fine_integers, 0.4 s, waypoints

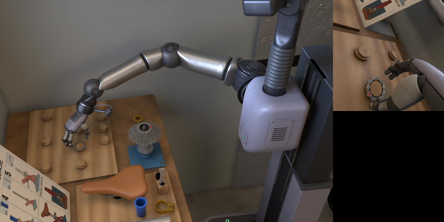R 669 -153 52, 2 2 -100, 81 59 3, 54, tips 13 6 104, 20 73 105, 5 72 105, -8 34 56. Base. Camera 466 861 1044, -8 -75 -65, -99 12 -1
66872,-15273,5167,14213,27967,418,5381,1262,632,10435,2007,7300,10549,496,7247,10498,-807,3381,5553,0,0,0

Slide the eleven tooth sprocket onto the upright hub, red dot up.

66682,-15276,3364,14205,27949,279,5384,1273,669,10432,2010,7280,10550,499,7228,10495,-806,3381,5563,1,0,1
